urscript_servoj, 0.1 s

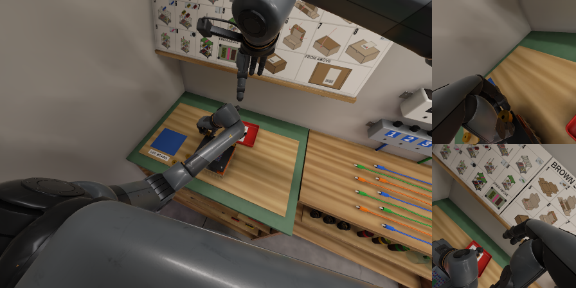R joints 96 44 -62 101 -111 94 -106, 503 49 454, 0 0 -100, 100 0 0, 96, tips 17 -13 122, 29 106 123, 6 107 125, -18 107 121. L joints 21 6 -28 83 -21 -105 98, 564 184 109, 0 -1 -100, -30 -95 1, 19, tips 16 -30 123, 25 -64 124, 6 -66 124, -14 -43 57. Torso joints 769. Base. Head 16 56. Camera 119 19 711, 54 15 -83, 28 -96 0
servoj([1.6702, 0.7628, -1.0763, 1.7558, -1.9366, 1.6347, -1.8413]) # right
rq_move(0) # right
set_thumb([0.017, -0.013, 0.122]) # right
set_index([0.029, 0.106, 0.123]) # right
set_middle([0.006, 0.107, 0.125]) # right
set_ring([-0.018, 0.107, 0.121]) # right
servoj([0.3703, 0.0966, -0.4870, 1.4402, -0.3733, -1.8371, 1.7184]) # left
rq_move(205) # left
set_thumb([0.016, -0.030, 0.123]) # left
set_index([0.025, -0.064, 0.124]) # left
set_middle([0.006, -0.066, 0.124]) # left
set_ring([-0.014, -0.043, 0.057]) # left
set_torso([0.769])
set_base([0.000, 0.000, 0.0000])
set_head([0.2788, 0.9769])

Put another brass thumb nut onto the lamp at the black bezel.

servoj([0.3632, 0.0987, -0.4872, 1.4401, -0.3741, -1.8302, 1.7206]) # left
rq_move(245) # left
set_thumb([0.017, -0.040, 0.120]) # left
set_index([0.025, -0.061, 0.123]) # left
set_middle([0.006, -0.058, 0.121]) # left
set_base([0.000, 0.000, 0.0003])
set_head([0.2798, 0.9766])
